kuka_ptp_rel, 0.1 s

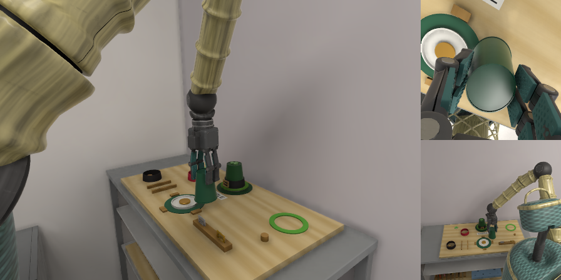R joints 142 20 22 118 -49 -41 64, 646 -166 135, -1 -1 -100, -29 -96 1, 52. Torso joints 621. Base. Camera 15 -531 411, 86 46 -22, 47 -88 -3

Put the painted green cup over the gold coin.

PTP_REL {A1 -0.93, A2 -1.90, A3 1.40, A4 -0.80, A5 0.70, A6 0.23, A7 1.33}
GRIP(51.8)
